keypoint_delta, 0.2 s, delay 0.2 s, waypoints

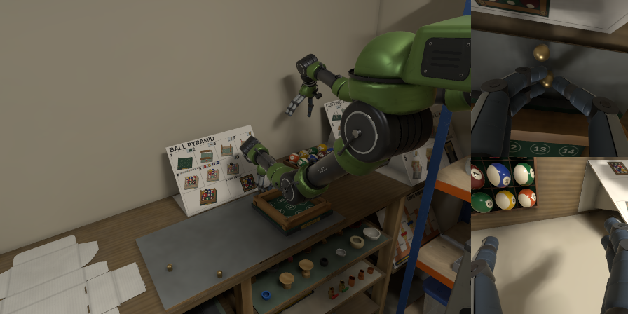R 277 452 1401, -35 94 -2, -77 -30 -56, 126, tips 0 -75 146, 12 74 147, -12 74 147. L 87 706 1137, 0 100 0, 84 0 54, 7, tips 0 12 144, 12 -11 146, -12 -12 146. Base. Camera 741, -3 43 90, 100 8 0

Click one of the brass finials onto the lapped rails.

R500500500501500499499500501 L510432500495500497506500504t500491496i500506498m500510496 B500500500
